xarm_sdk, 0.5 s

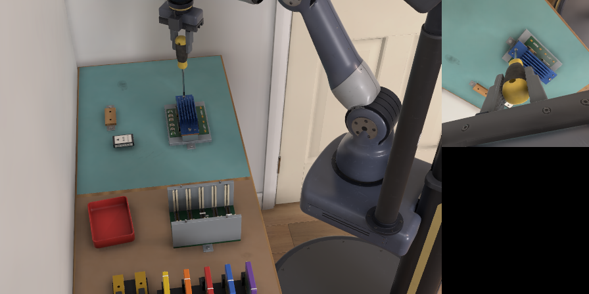R 620 13 219, 1 1 -100, -99 -14 -1, 31. Base. Camera -256 1214 1245, 38 -61 -69, -85 -53 0
arm.set_servo_cartesian([619.6, 13.0, 219.5, -179.6, 0.3, -81.8])
arm.set_gripper_position(238)
base.move(0.0, 0.0, 0.0)

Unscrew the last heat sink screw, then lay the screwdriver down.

arm.set_servo_cartesian([616.3, 12.3, 219.9, -180.4, 0.4, -148.8])
arm.set_gripper_position(0)
